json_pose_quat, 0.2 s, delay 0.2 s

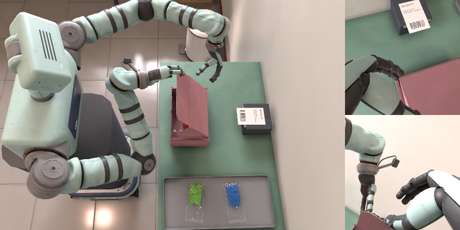R 445 124 311, 59 32 -74, 79 -2 62, 30, tips 13 18 104, 18 60 105, 3 61 105. L 570 174 207, -56 -55 -62, -71 -6 70, 76, tips 13 5 104, 18 -83 105, 3 -83 106. Camera 421 -373 1152, 1 38 -93, 100 -2 1
{"right": {"position": [0.445, 0.124, 0.311], "rotation": [0.117, 0.628, 0.689, 0.341], "gripper": 0.030, "thumb": [0.013, 0.018, 0.104], "index": [0.018, 0.060, 0.105], "middle": [0.003, 0.061, 0.105]}, "left": {"position": [0.570, 0.174, 0.207], "rotation": [0.431, 0.725, -0.533, -0.068], "gripper": 0.076, "thumb": [0.013, 0.005, 0.104], "index": [0.018, -0.083, 0.105], "middle": [0.003, -0.083, 0.106]}}

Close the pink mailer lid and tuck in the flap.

{"right": {"rotation": [0.117, 0.628, 0.690, 0.341], "middle": [0.003, 0.060, 0.105]}, "left": {"position": [0.601, 0.139, 0.142], "rotation": [0.501, 0.754, -0.422, -0.057], "index": [0.018, -0.084, 0.105], "middle": [0.003, -0.083, 0.105]}}
